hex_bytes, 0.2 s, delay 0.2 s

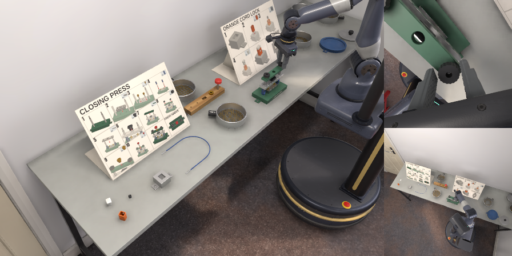R 425 918 1352, -1 100 2, -37 -2 93, 35. Base. Camera 1060, 0 71 71, 100 0 0

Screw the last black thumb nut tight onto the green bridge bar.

80080D8047F57ED2B5ADF800800800
